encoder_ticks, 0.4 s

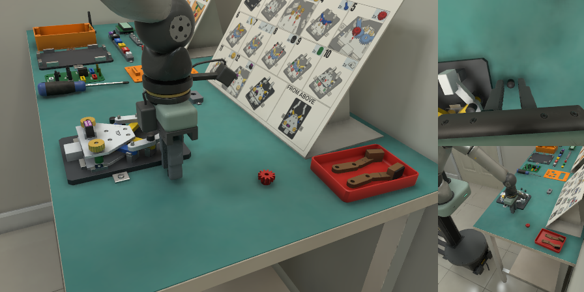R joints -3 36 8 100 -7 44 14, 565 80 19, 0 0 -100, -1 -100 0, 24. Torso joints 489. Camera 410 -401 363, 38 77 -52, 90 -43 3
2017,2459,2138,3188,1972,2549,2211,24,489

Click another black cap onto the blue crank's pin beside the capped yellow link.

2016,2464,2137,3190,1971,2540,2211,24,489
